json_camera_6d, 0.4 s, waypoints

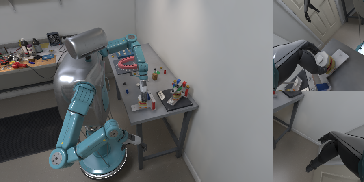R -19 316 945, -5 76 64, 100 1 7, 96, tips 15 -12 123, 21 106 124, 4 106 125. L 46 48 1271, 0 75 66, -16 -66 74, 56, tips 14 -11 124, 24 -82 125, 6 -82 125. Base. Camera 963, -4 -76 -65
{"right": {"position": [-0.019, 0.316, 0.945], "rotation": [-0.052, -0.647, 0.761, 0.997, 0.005, 0.073], "gripper": 0.096, "thumb": [0.015, -0.012, 0.123], "index": [0.021, 0.106, 0.124], "middle": [0.004, 0.106, 0.125]}, "left": {"position": [0.046, 0.048, 1.271], "rotation": [-0.986, 0.110, -0.122, -0.164, -0.655, 0.738], "gripper": 0.056, "thumb": [0.014, -0.011, 0.124], "index": [0.024, -0.082, 0.125], "middle": [0.006, -0.082, 0.125]}, "base": [0.000, 0.000, 0.000]}

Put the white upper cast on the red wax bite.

{"right": {"position": [-0.019, 0.316, 0.945], "rotation": [-0.053, -0.650, 0.758, 0.998, -0.004, 0.066], "gripper": 0.096, "thumb": [0.015, -0.012, 0.123], "index": [0.021, 0.106, 0.124], "middle": [0.004, 0.106, 0.125]}, "left": {"position": [0.047, 0.045, 1.274], "rotation": [-0.987, 0.110, -0.121, -0.163, -0.654, 0.738], "gripper": 0.041, "thumb": [0.016, -0.031, 0.121], "index": [0.023, -0.073, 0.125], "middle": [0.006, -0.073, 0.123]}, "base": [0.000, 0.000, 0.000]}
